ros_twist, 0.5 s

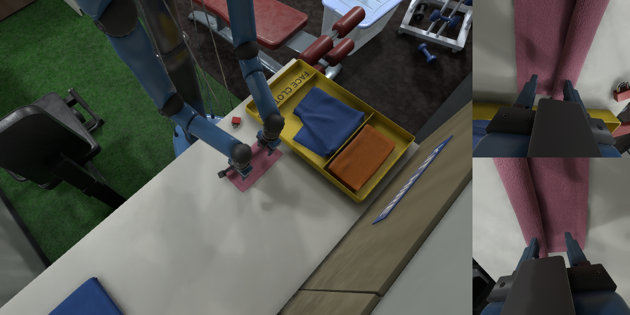R 439 -143 36, -10 0 -100, 100 -1 -10, 53. L 440 19 36, -9 -3 -99, -100 1 9, 53. Base. Camera 783 -437 1206, -31 26 -91, 70 71 -4

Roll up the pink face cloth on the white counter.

right_twist: {linear: {x: 0.008, y: 0.000, z: 0.003}, angular: {x: -0.01, y: -0.18, z: 0.00}}
right_gripper: {position: 0.056}
left_twist: {linear: {x: 0.008, y: 0.000, z: 0.003}, angular: {x: 0.00, y: -0.17, z: 0.00}}
left_gripper: {position: 0.053}
cmd_vel: {linear: {x: 0.000, y: 0.000}, angular: {z: 0.000}}
